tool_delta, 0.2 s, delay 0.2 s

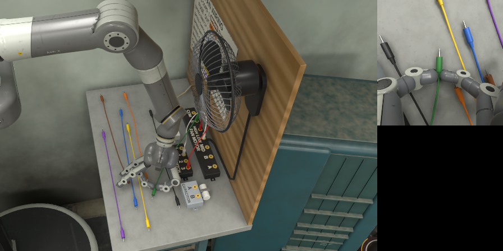R -33 1203 831, -15 92 -37, -98 -9 18, 3, tips 0 -16 157, 30 112 167, 0 10 161, -30 118 162. Base. Camera 1211, 5 73 68, 100 -7 0

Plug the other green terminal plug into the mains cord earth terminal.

R508502481500500500497t500508496i500487508m500485491r500487509 B500500500
